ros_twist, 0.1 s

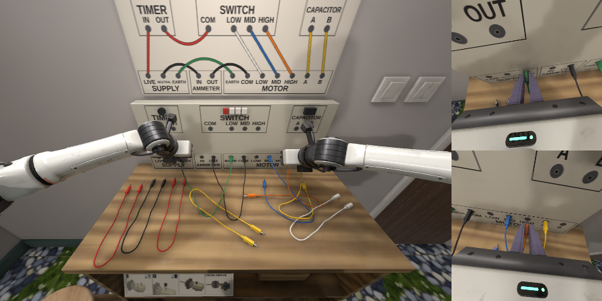R 637 -234 942, 74 1 -68, 2 -100 0, 12. L 643 186 940, 64 2 -77, 2 -100 0, 12. Base. Head 1 35. Camera 158 1 1323, 82 1 -57, 2 -100 0

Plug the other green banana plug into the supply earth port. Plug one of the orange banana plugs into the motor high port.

right_twist: {linear: {x: 0.030, y: 0.000, z: -0.010}, angular: {x: 0.00, y: 0.00, z: 0.00}}
right_gripper: {position: 0.000}
left_twist: {linear: {x: 0.000, y: 0.000, z: 0.000}, angular: {x: 0.00, y: 0.00, z: 0.00}}
left_gripper: {position: 0.000}
cmd_vel: {linear: {x: 0.000, y: 0.000}, angular: {z: 0.00}}
head: {pan: 0.00, tilt: 0.00}
